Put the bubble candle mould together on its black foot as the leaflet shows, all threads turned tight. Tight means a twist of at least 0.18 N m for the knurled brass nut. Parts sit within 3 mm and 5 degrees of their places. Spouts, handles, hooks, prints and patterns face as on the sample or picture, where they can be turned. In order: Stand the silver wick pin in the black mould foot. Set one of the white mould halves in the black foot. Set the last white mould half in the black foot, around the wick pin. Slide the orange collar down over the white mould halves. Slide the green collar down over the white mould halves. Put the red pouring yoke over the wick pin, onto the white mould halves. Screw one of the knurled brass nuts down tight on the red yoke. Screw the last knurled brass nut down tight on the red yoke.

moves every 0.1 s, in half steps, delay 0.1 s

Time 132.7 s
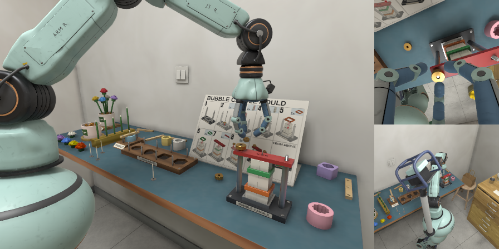C515 R546542396500600500518500402046t500468647i527513646m476518647e466452392

R562512575500422500500m494500500
R535540570502420500500i501502500
R501562558502424498500
R467574538502424498500
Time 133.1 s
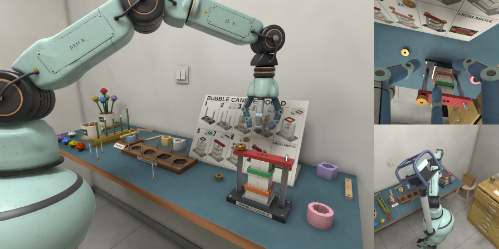C515 R557545410500600500564500423059t500463647i533518646m468519647e473462397

R440574522502420500500
R425572510500418500500
R418570502500418500500
R417562496500422500500
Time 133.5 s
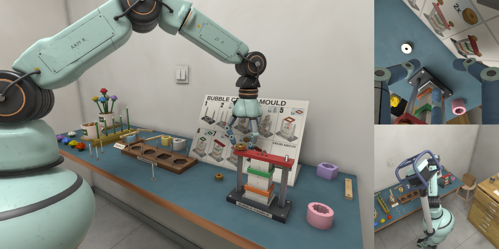C515 R543563416501600500598499480059t500463647i533519646m467519647e468457402

R420554492500426500500
R434542492500440502500
R455528496500458502500
R477514497500478502500
